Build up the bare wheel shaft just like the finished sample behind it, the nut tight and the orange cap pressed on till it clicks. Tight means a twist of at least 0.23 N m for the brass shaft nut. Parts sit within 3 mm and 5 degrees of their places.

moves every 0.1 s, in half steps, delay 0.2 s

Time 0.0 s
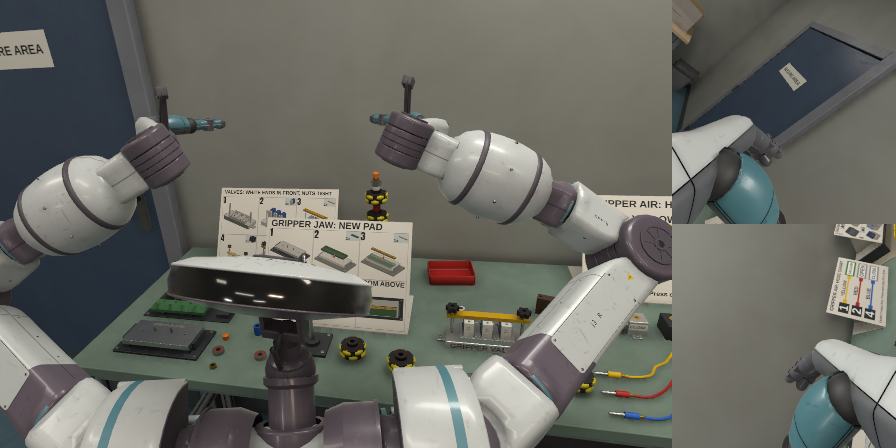C525 R534561511466507594590531531119t521486652i530630654m506630655e622604429 L418549498539509592592497461119t521514652i530370654m506370654e328604424

hold
B499502499
B497506495
B495512490
B493518486
B490524482
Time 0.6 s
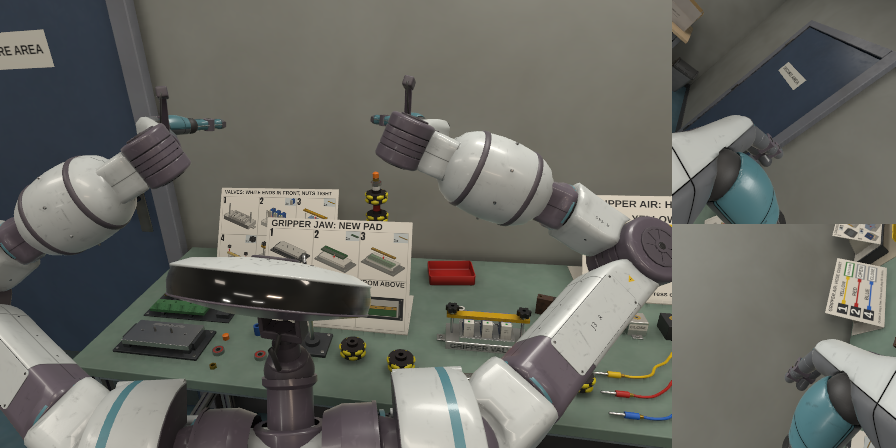C525 R535561509467507594591531529119t521486652i530630654m506630655e621604425 L418549498540509591592497460119t521514652i530370654m506370654e327604425

B488528479
B487531476
B486534474
B486535473
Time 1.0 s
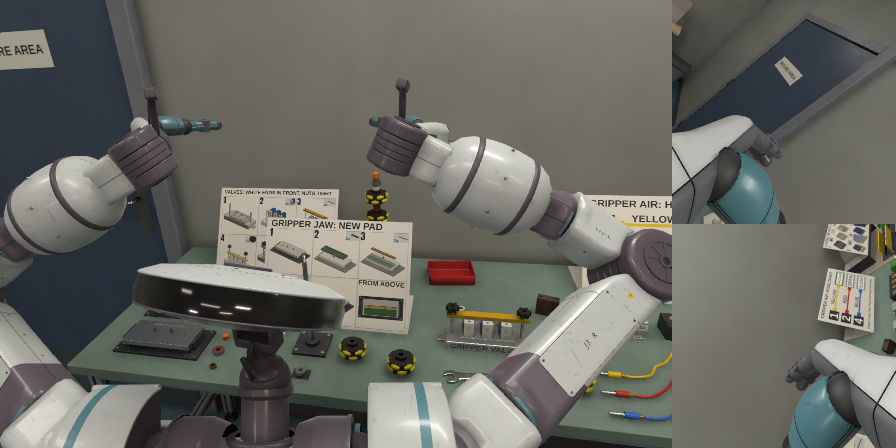C525 R533561500473507596592531524119t521486652i530630654m506630655e614604412 L416549497546509589589497454119t521514652i530370654m506370654e321604429

B486535473
B486535474
B486533475
B487530477
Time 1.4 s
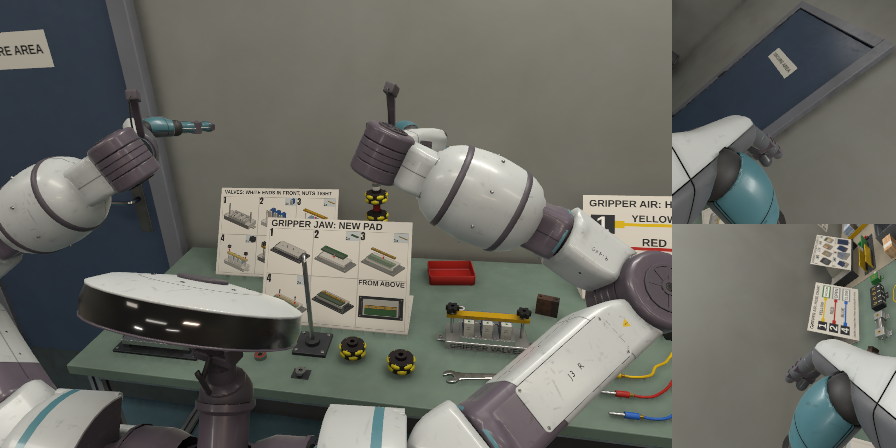C525 R531561489481507598594531516119t521486652i530630654m506630655e604604394 L414549495553509584585497447119t521514652i530370654m506370654e313604436

B489526480
B492521483
B494515488
B496509492
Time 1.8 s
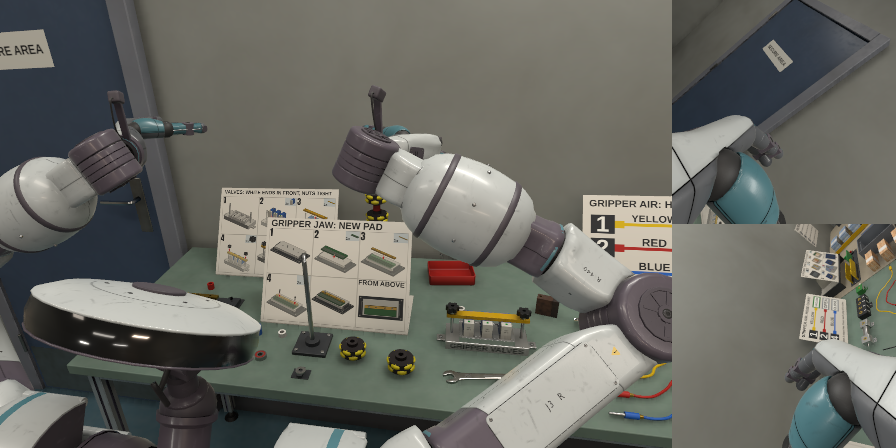C525 R528560480487507599595530510119t521486652i530630654m506630655e596604381 L412549494558509581581497442119t521514652i530370654m506370654e308604441

hold
hold
hold
hold
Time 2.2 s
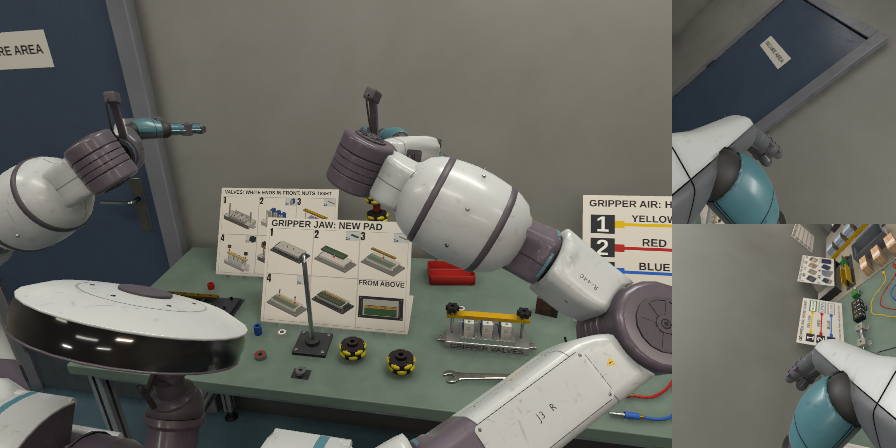C525 R529560478489507599595531509119t521486652i530630654m506630655e594604378 L412549494559509580581497441119t521514652i530370654m506370654e308604442

hold
hold
hold
hold
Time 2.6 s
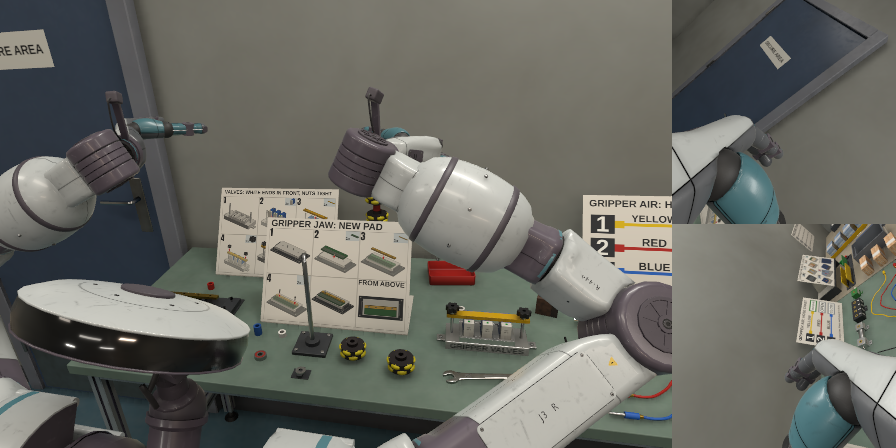C525 R529561479489507599595531509119t521486652i530630654m506630655e595604378 L412549494559509580581497441119t521514652i530370654m506370654e308604442

hold
Lm500501500
Li497500500m500518500
Li494500500m501556481
Li493500499m502566457
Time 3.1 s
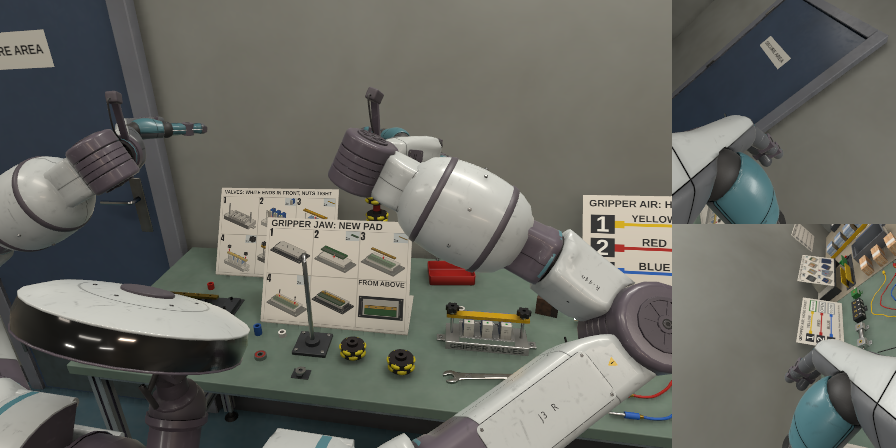C525 R529561479489507599595531509119t521486652i530630654m506630655e595604378 L412549494559509580581497441119t521514652i530370654m506371654e308604442

Li495500499m502549444
Lm502520459
hold
hold
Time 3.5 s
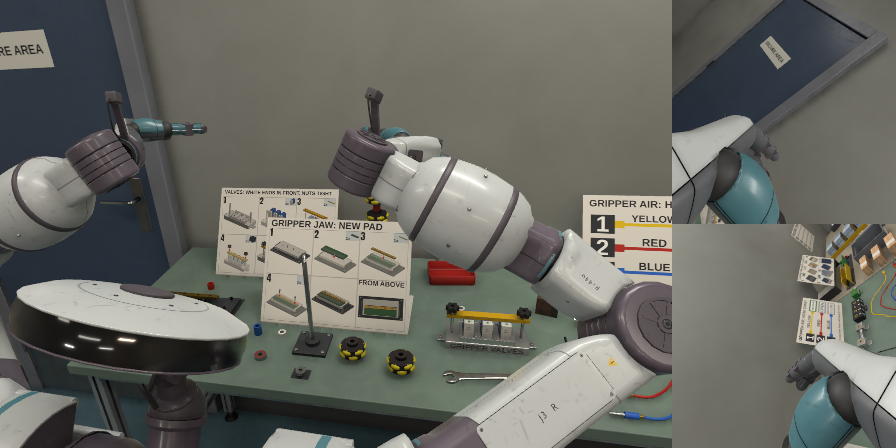C525 R529561479489507599595531509119t521486652i530630654m506630655e595604378 L412549494559509580581497441086t521514652i522371653m508443604e308604442

hold
hold
Ri499500500m500494500
Ri496500500m500465495
Ri494500499m501435470
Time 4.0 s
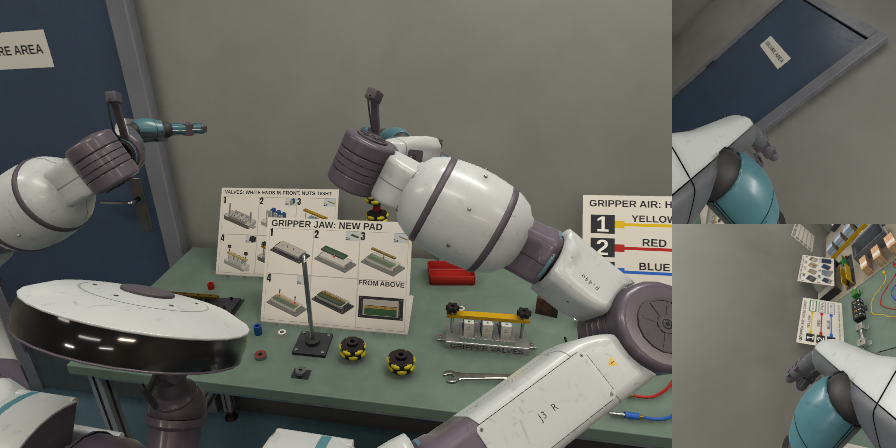C525 R529561479489507599595531509119t521486652i530630654m506629654e595604378 L412549494559509580581497441085t521514652i522371653m508445593e308604442

Ri493500499m502438449
Rm503465448
Rm502489469
hold
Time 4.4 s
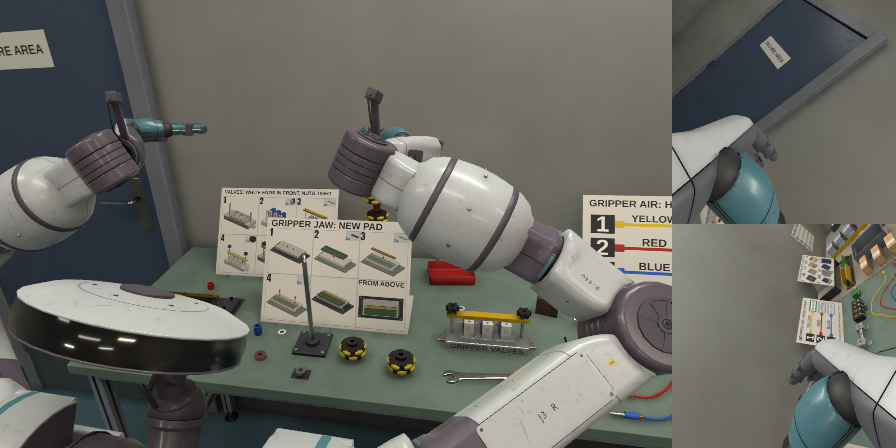C525 R529561479489507599595531509087t521486652i522629653m508557605e595604378 L412549494559509580581497441085t521514652i522371653m508445593e308604442

hold
Rm500500499
Rm500500499 E505501
E525507
E550513
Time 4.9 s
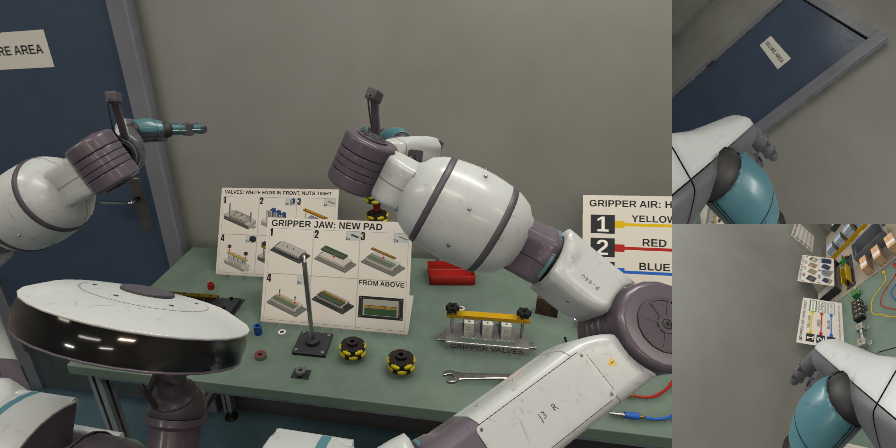C525 R529561479489507599595531509086t521486652i522629653m509555593e595604378 L412549494559509580581497441085t521514652i522371653m508445593e308604442

E566518
E560516
hold
hold
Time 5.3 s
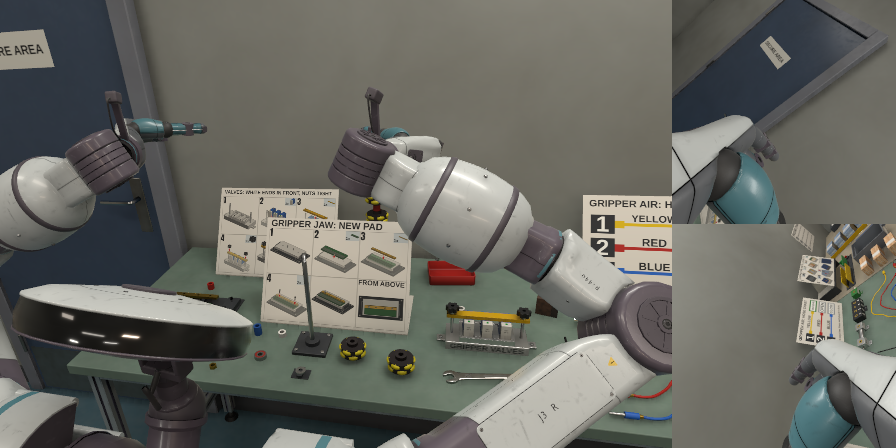C525 R529561479489507599595531509085t521486652i522629653m509555593e595604378 L412549494559509580581497441085t521514652i522371653m508445593e308604442

hold
hold
hold
hold
hold
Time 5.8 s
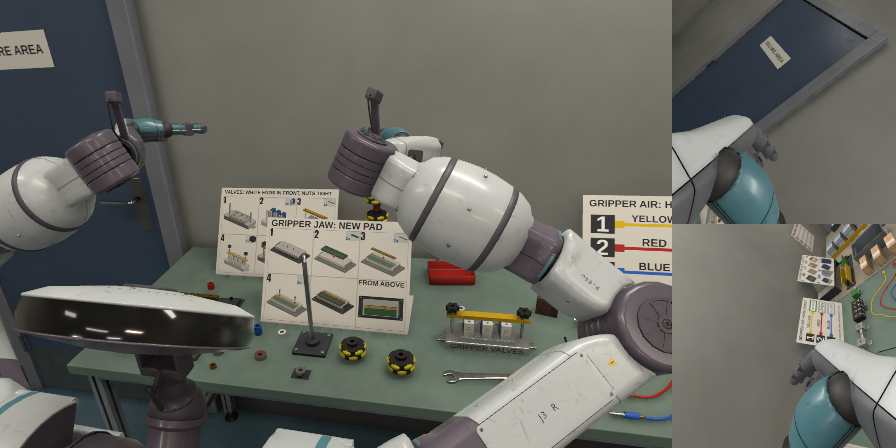C525 R529561479489507599595531509085t521486652i522629653m509555593e595604378 L412549494559509580581497441085t521514652i522371653m508445593e308604442

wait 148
R510510506496496499500t500503501i500490502 L504514499497504503500t500498501i499510502
R522524515491490496500t500506501i500487502 L508530500493510506500t500494501i500513502
R539540528486482495500t500509501i500486501 L515554501488516511500t500491501i500514501
R550556538482474492500t500510500i500489500 L520574499485522514500t500489501i500512500e471532482
R559564542479472489500t500510500i500490500 L525584500481526517500t500489500i500511500e468532479
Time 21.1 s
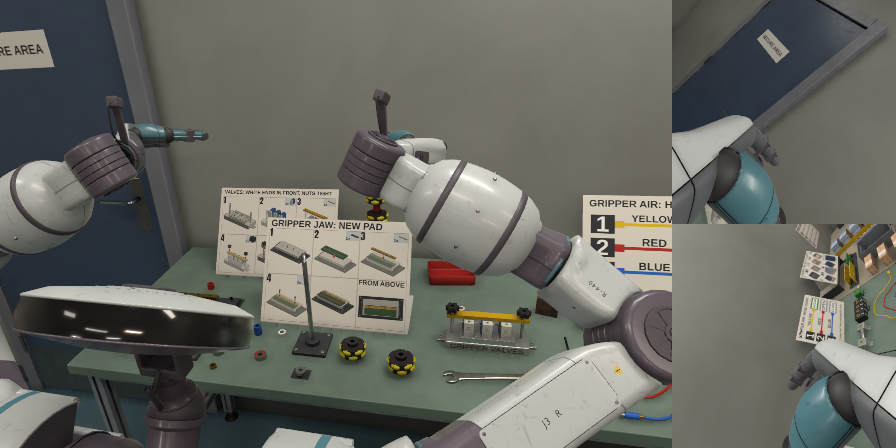C525 R533566482482514597595529514072t522493653i522616655m509555593e598608374 L414556494564515575577497436074t522509653i522384654m508445593e305607441

R562566543479470489500t500510500i500490497 L522586499482528519500t500494499i500510496e470534478
R562566545479470489500t500510500i501489491 L522590499482528521500t500496499i501510491e471536480
R560568545478470487500t500510499i502490486 L523590501485528522500t500494500i502510486e473532480
R560568547478472485500t500510495i502491485 L523590503485528522500t500491500i503509485e480530484
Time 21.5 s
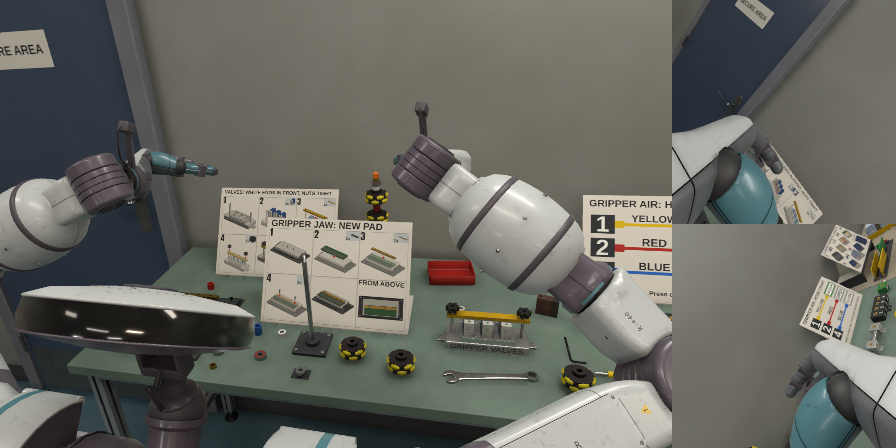C525 R544581491463531588592525530052t522505653i522601651m509555593e603617363 L420576493574534559563498422055t522498653i522399650m508445593e299614437

R560568547480472484500t501511487i502492490 L525592502485528522500t500491498i501503492e485526487
R562570547479472482500t502511482i501491495 L525596502487528524500t501490492i501503496
R561570549481472482500t502509486i501497499 L523598501489528525500t502489484i501503499
R559570550481472482500t501508493i501497500 L521602501489526525500t502489482
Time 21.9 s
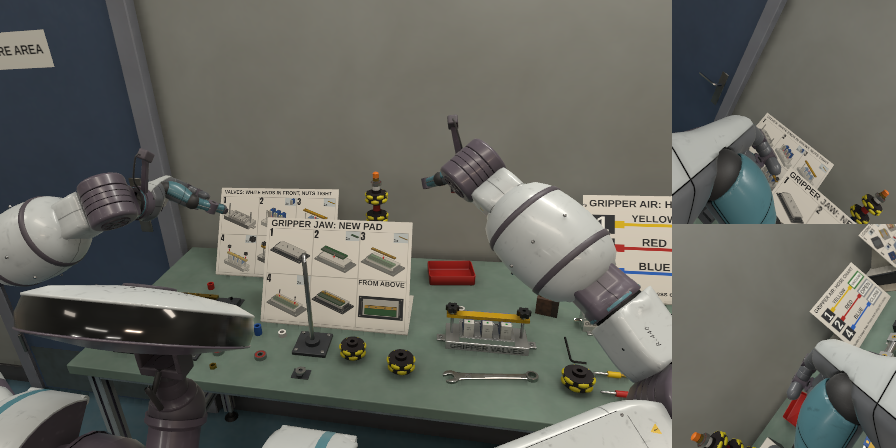C525 R557596500451550572587520545031t523520641i525589635m509555593e604622360 L426597492576552539546498411039t522486651i524407636m508445593e296621435

R559570550481472480500t500507499i500499500 L519604502489526523500t501491489i500501499e490524494
R559572550483472479500t500504502i501493498m500500498 L517604502491526523500t499495502i500508498m500500498e492522494
R557572548485474479500t500496499i500499500m500499500 L513604503495524522500t499503502i499500500m500500499e495526495
R552578547484474477500t500498498i500500501m500500501 L511606502495522522500t500500497e498526499
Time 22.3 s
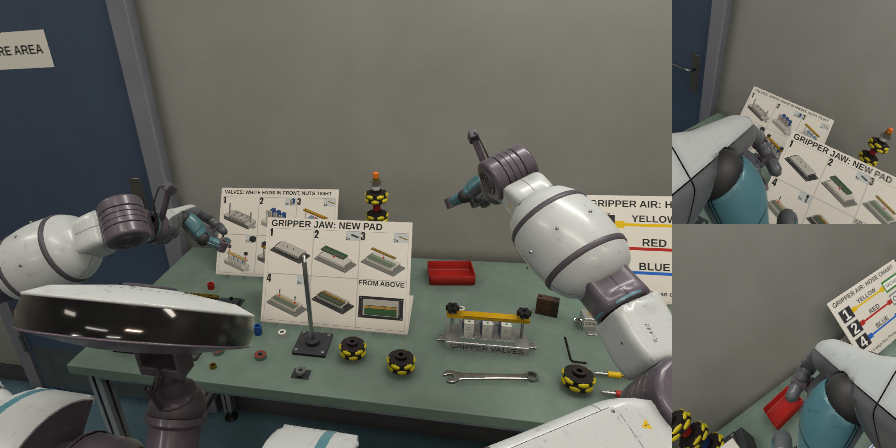C525 R569612510446566552578516561020t524529635i526585635m509555592e603625365 L430620492571567520528499404025t524474636i525412635m508445593e294626434

R547582544486474477500t500502498m500500501 L511606502497522521500t501499495m500500501e498524499
R541590542488476474500 L509608502497522521500t500499499i500502499
R533594537488476474500t500503500i500499499 L507606503499520521500t500499499i500500499
R525604529490476476500t501509497i502490496m500500497 L507606503498520519500t500499499i500499500
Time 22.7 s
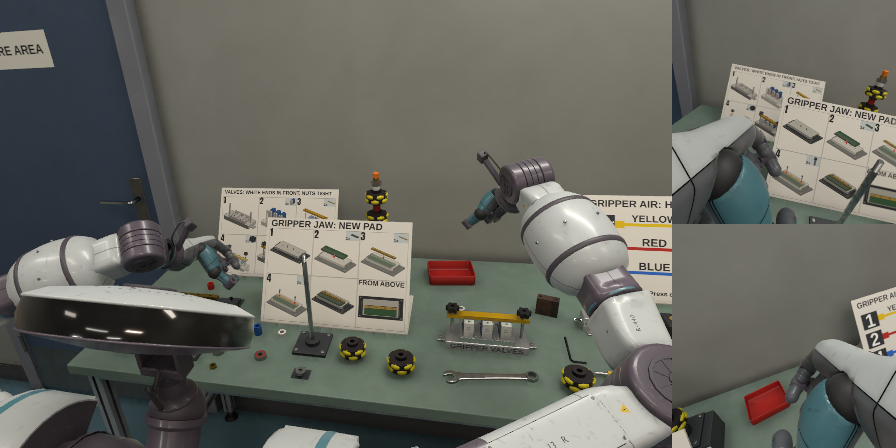C525 R580631519450580533566510574020t524529633i525585636m509554593e601627374 L432644491561579507512499401025t524474634i525411635m508445593e294632434

R516604525492478475500t500502500i500500499m499500500e492520520 L509606502498520519500i500499501e508524508
R508608517493480477500i499503501m500500501e495520514 L508606500501520520500e506522509
R498608511493480479500 L508606500503520520500e511526512
R494610508495482479500 L508604500503520520500e516528515
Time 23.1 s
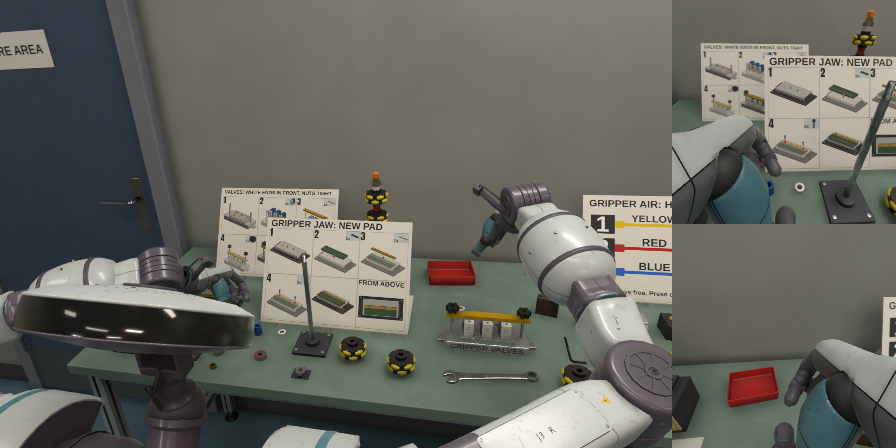C525 R584654524461590519553506584015t524533633i526583634m508554592e599632379 L433668491548587498496499400024t524473633i525411635m508445593e295638435

R491610506495482479500 L508598500502518518500e516528515
R491608504495484481500 L506574501503514514500e509518510
R491602504498484482500 L504548499502510508500e508514506
R493574504499488486500 L502520500501504504500
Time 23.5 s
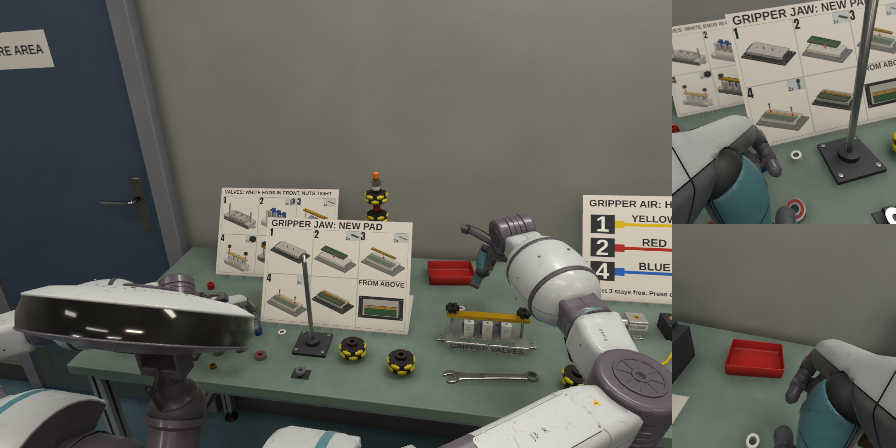C525 R583679525473596510541502591017t524532633i525585635m509554593e598639381 L434689491536593493483500402024t524473633i525411635m508445593e298644438

R496550501500492490500
R498522499
hold
R500498500
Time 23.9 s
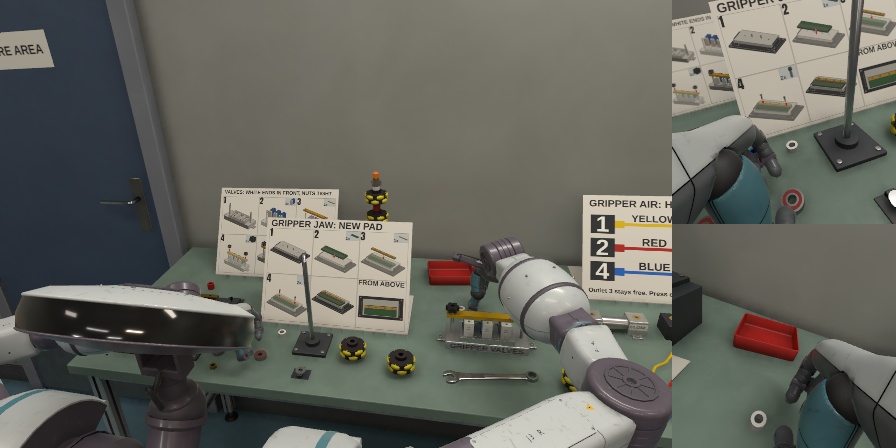C525 R583691525480598507535500594017t524532633i525585635m509554593e598643382 L434692491534594493481500402024t524473633i525411635m508445593e299645439

hold
hold
R500496500502498501500
R500490500507494504500
R500484500512490507500
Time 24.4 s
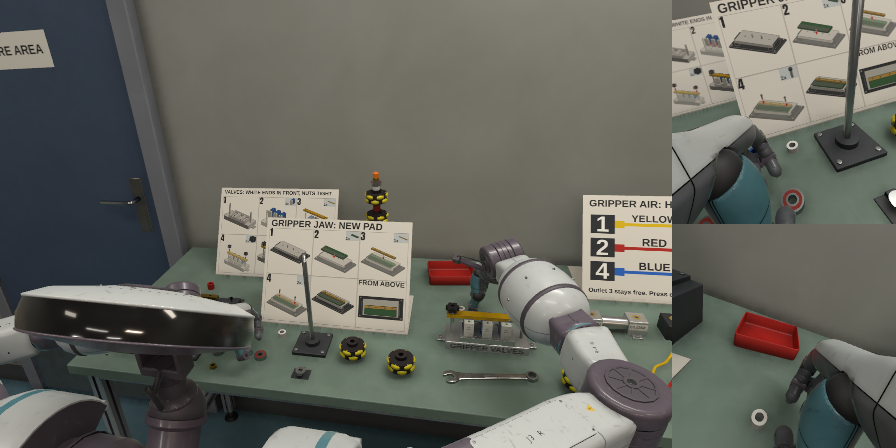C525 R582691525480598508535499594017t524532633i525585635m509554593e598643381 L434692491534594493481500402024t524473633i525411635m508445593e299645439

R500480500515488511500 L500500500
R502478500515488513500
R500480500515488513500
R500484500512488509500
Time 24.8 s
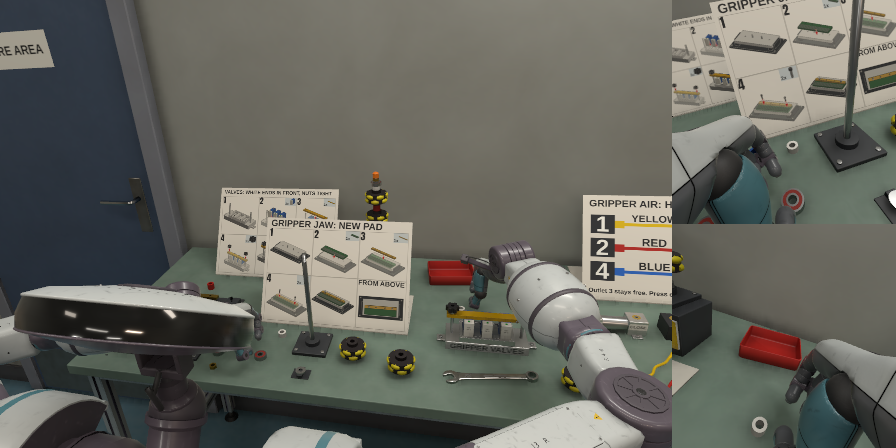C525 R582686525472595516527492596017t524532633i525585635m509554593e599644377 L434692491534594493481500402024t524473633i525411635m508445593e299645439

R502490500510492506500
R502494501505496505500
hold
hold
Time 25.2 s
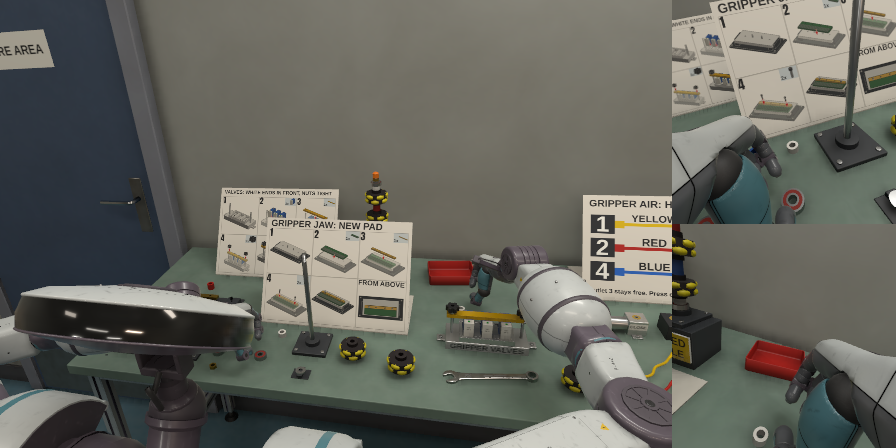C525 R582684526467592521522486597017t524532633i525585635m509554593e600646375 L434692491534594493481500402024t524473633i525411635m508445593e298645439

hold
L504508501
L511518502
L513530501
L513536501t500498500i500502500
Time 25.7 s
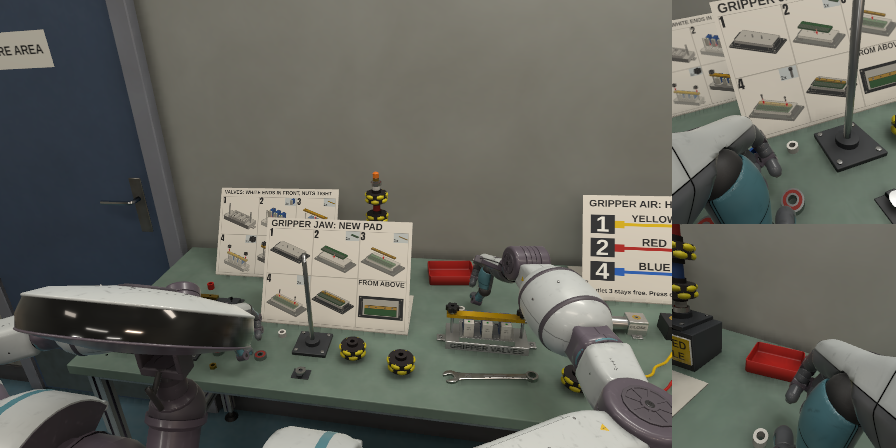C525 R582683526466592521522486597017t524532633i525585635m509554593e600646375 L435693491534594493481500402024t524473633i525411635m508445593e299646440

L509534502t500495500i500505500
L504524501i500505500
L500514500i501505500
L500506498t500503500i501505500
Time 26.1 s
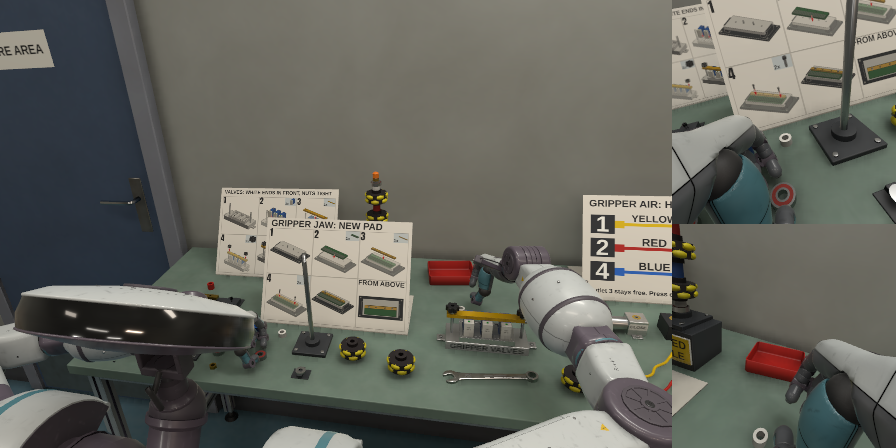C525 R582684526466592521522486597017t524532633i525585635m509554593e600646375 L437700492534594493481500402020t524470633i525415635m508445593e301649441

Li501505500
Li501505500
Li500505500
Li499500500
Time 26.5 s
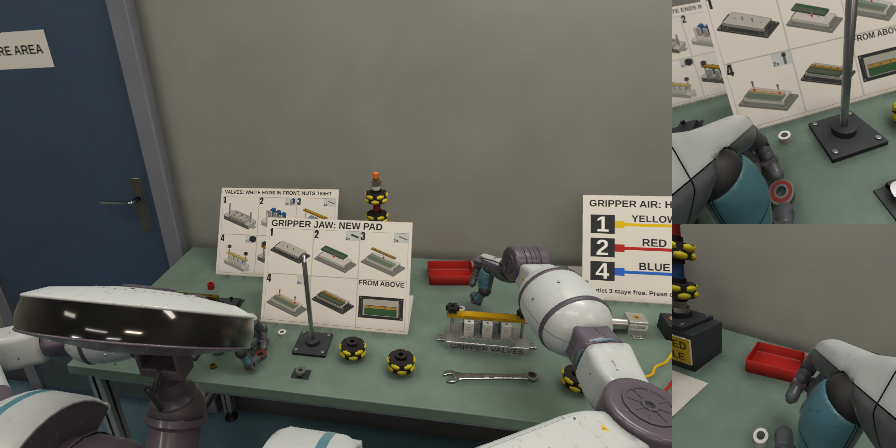C525 R582683526466592521522486597017t524532633i525585635m509554593e600646375 L437700492534594493481500402016t524470632i526421635m508445593e301649441

Lt500498500i500501499m500500499
L500502498t500494499i501504498m500501496
L500488500t500493499i501507497
L502468501500498500500m500500496e503482505
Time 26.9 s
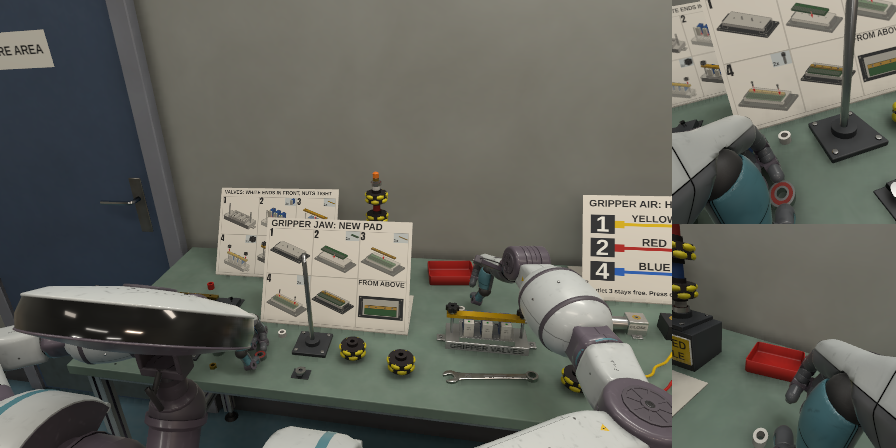C525 R582683526466592521522486597017t524532633i525585635m509554593e600646375 L437700491534594493481500402016t525470632i526422635m508445592e301649441

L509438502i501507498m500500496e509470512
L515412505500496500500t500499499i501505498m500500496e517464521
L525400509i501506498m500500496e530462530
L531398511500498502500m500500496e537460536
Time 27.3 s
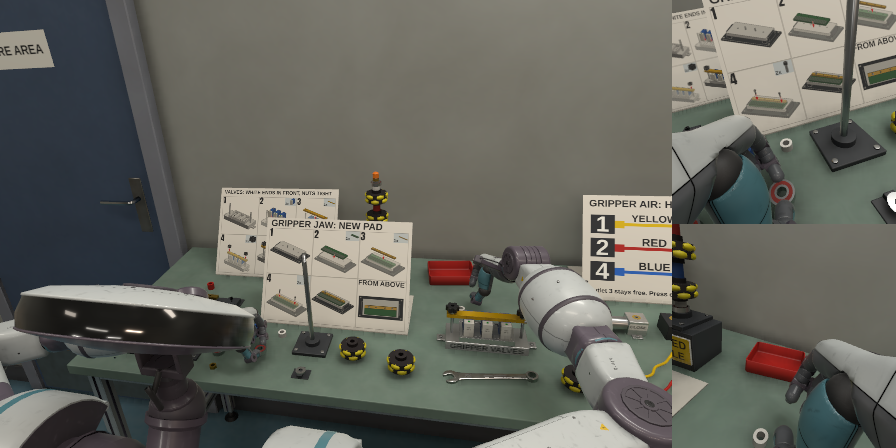C525 R582683526466592521522486597017t524532633i525585635m509554593e600646375 L438691492534594494482500402012t525466633i526422636m508446587e303644443

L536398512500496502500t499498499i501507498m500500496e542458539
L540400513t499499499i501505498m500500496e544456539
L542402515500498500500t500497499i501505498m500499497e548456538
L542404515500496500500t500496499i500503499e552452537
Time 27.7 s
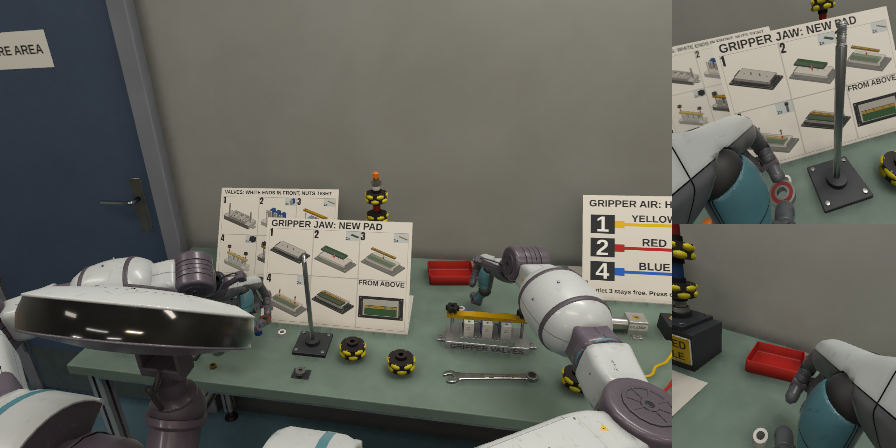C525 R582684526466592521522486597017t524532633i525585635m509554593e600646375 L445669494534594495485500401010t524466633i527426634m508446582e311635451

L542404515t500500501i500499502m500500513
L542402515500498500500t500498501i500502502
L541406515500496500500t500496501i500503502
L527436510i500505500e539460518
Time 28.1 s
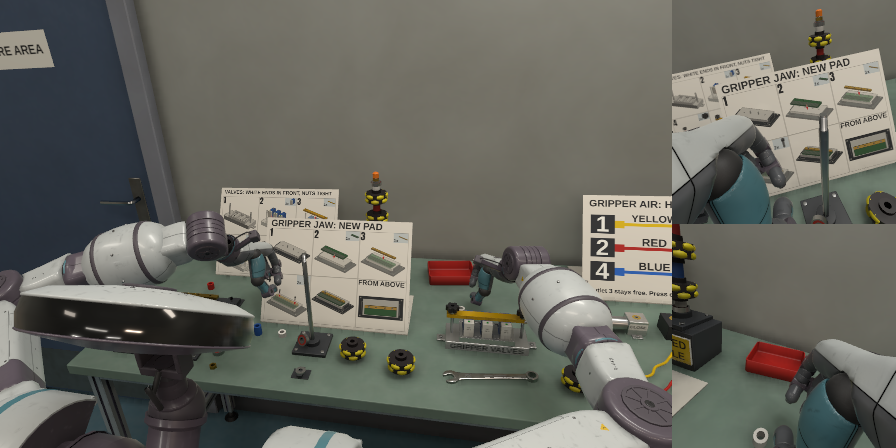C525 R582684526466592521522486597017t524532633i525585635m509554593e600646375 L455647498534594495487500401007t524464632i527428635m509446587e323625459

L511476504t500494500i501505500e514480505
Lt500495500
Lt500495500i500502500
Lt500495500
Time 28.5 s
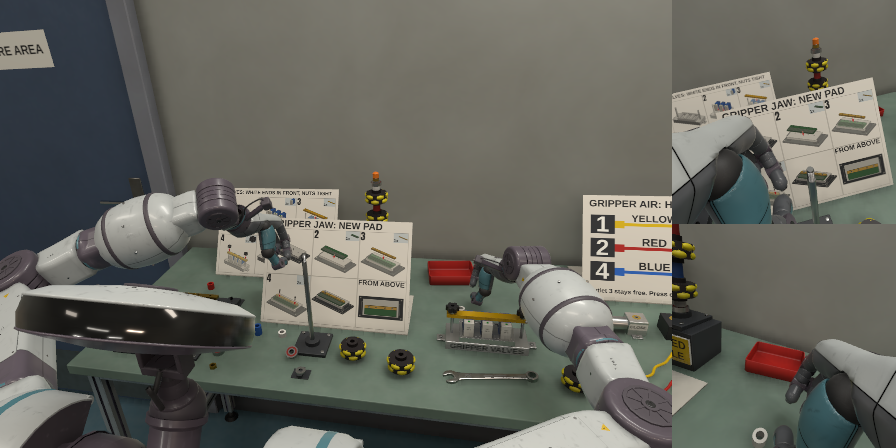C525 R582684526466592521522486597017t524532633i525585635m509554593e600647375 L460636499534594496489500401000t524458633i528434636m509446593e328620461

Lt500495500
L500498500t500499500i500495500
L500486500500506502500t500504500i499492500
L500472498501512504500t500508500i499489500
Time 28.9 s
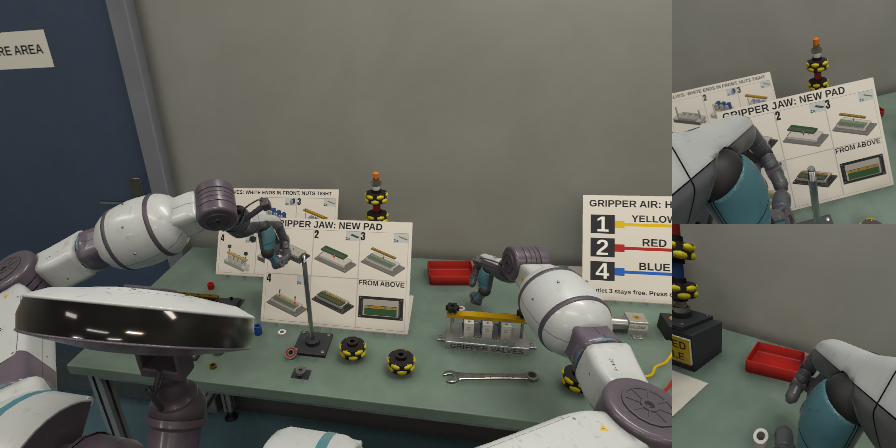C525 R582683526466592521522486597017t524532633i525585635m509554593e600647375 L459636500535594496489500401000t524453633i528434636m509446593e328620461

L499450496502520508500t500510500i499489500
L501428494503530512500t500511501i499489500
L500418492503534514500t500511501i499489500e519458502
L500418492505536513500t500510502i499491500e518456500
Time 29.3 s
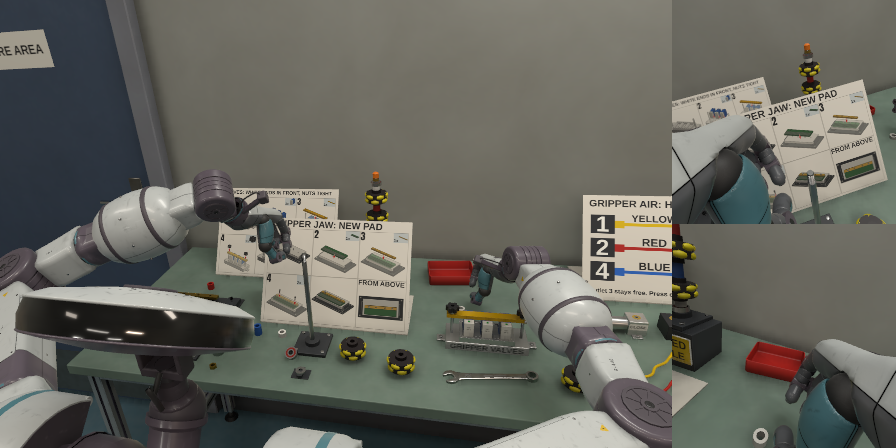C525 R582684526466592521522486597017t524532633i525585635m509554593e600647375 L459628499530595493477500403008t524462633i527421636m509446593e330616461

L500420492507536513500t500506500
L500428492507534511500t500503499
L501438494507534511500
R500500500 L499452494507536511500t500500499
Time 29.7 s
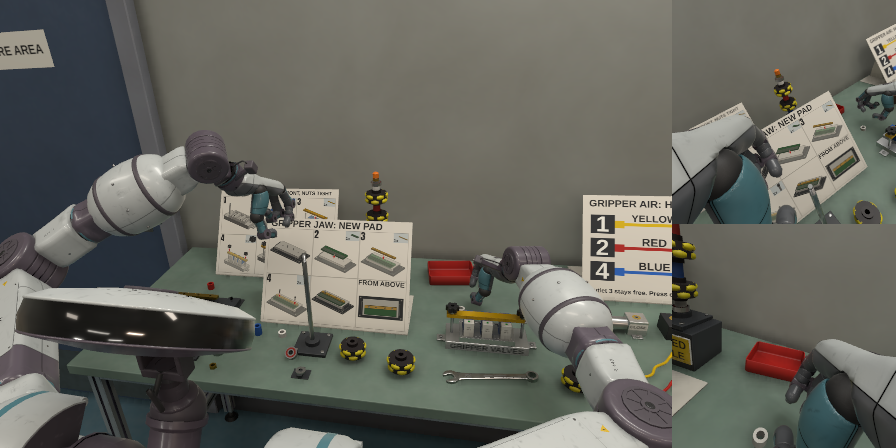C525 R582684526466592521522486597017t524532633i525585635m509554593e600647375 L459611497518598491452501412024t524473635i525411636m509446593e335607462

L500466492509536510500
L500482492511534510500e509492502
L500502492511534510500e502500501
L500522492510536508500
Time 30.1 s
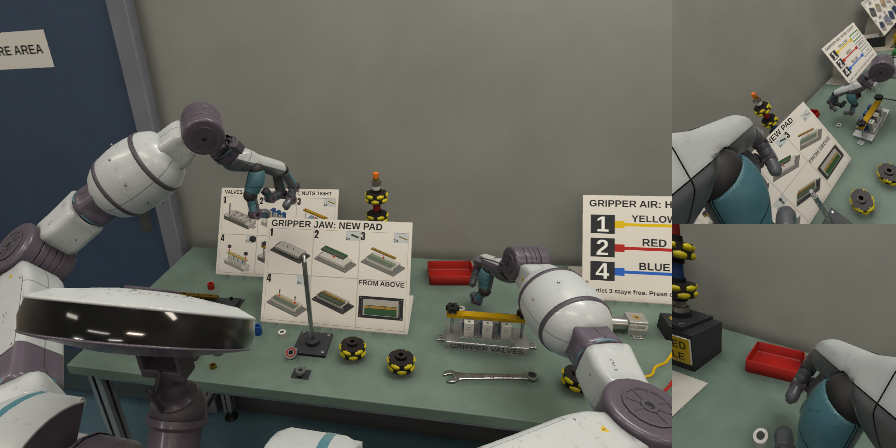C525 R582683526466592521522486597017t524532633i525585635m509554593e600647375 L458601495507600494430501429024t524473633i525411636m509446593e338605463

L499548494510536508500
L499568494512534507500
L499590494512534505500e476556502
L499604494511534504500e471560501
